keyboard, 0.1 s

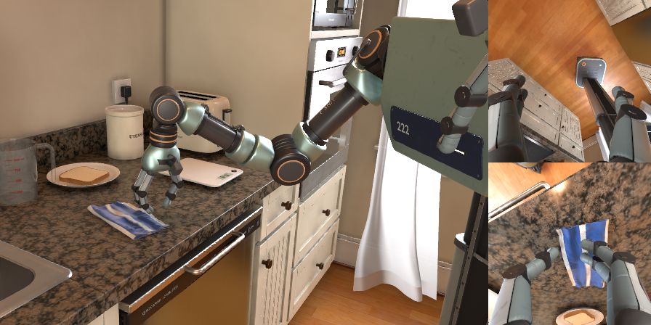R -178 433 977, -10 99 6, -77 -4 -64, 33, tips 0 -26 145, 12 25 146, -12 25 147. L 230 111 370, 0 100 0, -28 0 96, 126, tips 0 75 145, 12 -74 147, -12 -74 147. Camera 1404, 2 32 95, 100 -5 0

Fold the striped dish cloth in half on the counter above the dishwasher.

R> a2 r1 w1 e2
